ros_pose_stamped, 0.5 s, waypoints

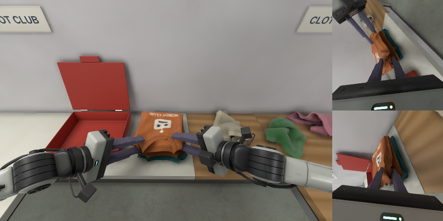R 467 -42 847, 61 62 -49, -35 -35 -87, 32. L 452 95 847, 61 -62 -49, -35 35 -87, 33. Base. Head 0 40. Camera 154 0 1249, 76 0 -64, 0 -100 0
right_pose: {position: {x: 0.4672, y: -0.0423, z: 0.8473}, orientation: {x: -0.799, y: 0.330, z: -0.189, w: 0.466}}
right_gripper: {position: 0.0323}
left_pose: {position: {x: 0.4516, y: 0.0946, z: 0.8474}, orientation: {x: -0.330, y: 0.799, z: -0.465, w: 0.192}}
left_gripper: {position: 0.0328}
base: {forward: 0.0000, left: 0.0000, turn_left: 0.000}
head: {pan: -0.001, tilt: 0.701}

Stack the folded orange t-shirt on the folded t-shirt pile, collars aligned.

right_pose: {position: {x: 0.4332, y: -0.0594, z: 0.8448}, orientation: {x: -0.801, y: 0.333, z: -0.188, w: 0.461}}
right_gripper: {position: 0.0336}
left_pose: {position: {x: 0.4212, y: 0.1112, z: 0.8456}, orientation: {x: -0.334, y: 0.801, z: -0.460, w: 0.190}}
left_gripper: {position: 0.0336}
base: {forward: -0.0001, left: 0.0000, turn_left: 0.000}
head: {pan: -0.002, tilt: 0.701}
